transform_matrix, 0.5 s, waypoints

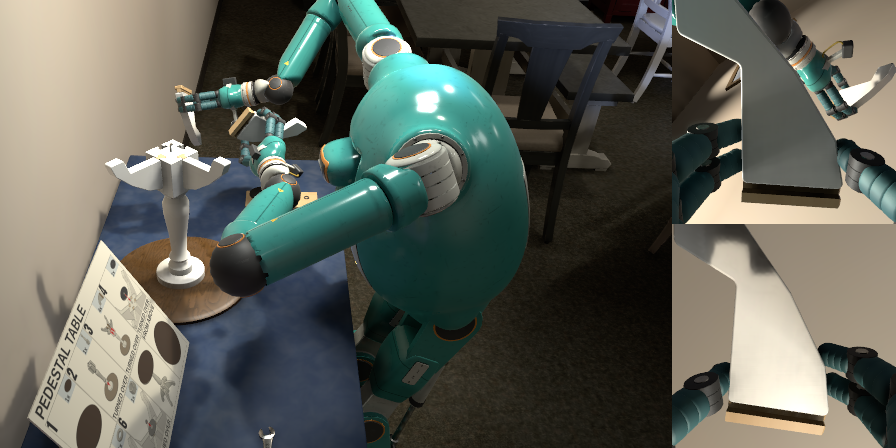R 510 -414 302, 96 -10 -24, 18 92 35, 56, tips 0 -41 145, 12 30 146, -12 33 147. L 329 -144 377, 24 -97 8, 57 7 -82, 56, tips 0 41 145, 12 -32 146, -12 -32 146. Base. Camera 278 1201 1059, -8 -82 -56, -100 5 7
right matrix: -0.190 0.185 0.964 0.510 0.383 0.918 -0.100 -0.414 -0.904 0.350 -0.245 0.302; gripper: 0.056; thumb: 0.000 -0.041 0.145; index: 0.012 0.030 0.146; middle: -0.012 0.033 0.147
left matrix: -0.786 0.568 0.243 0.329 -0.248 0.071 -0.966 -0.144 -0.566 -0.820 0.085 0.377; gripper: 0.056; thumb: 0.000 0.041 0.145; index: 0.012 -0.032 0.146; middle: -0.012 -0.032 0.146
base: 0.000 0.000 0.000

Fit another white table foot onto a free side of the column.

right matrix: 0.116 -0.218 0.969 0.522 -0.316 0.917 0.244 -0.372 -0.942 -0.334 0.038 0.357; gripper: 0.041; thumb: 0.000 -0.014 0.139; index: 0.012 0.010 0.141; middle: -0.012 0.011 0.141
left matrix: -0.753 0.035 0.657 0.424 -0.658 -0.055 -0.751 -0.151 0.010 -0.998 0.065 0.434; gripper: 0.042; thumb: 0.000 0.015 0.139; index: 0.012 -0.011 0.141; middle: -0.012 -0.011 0.141
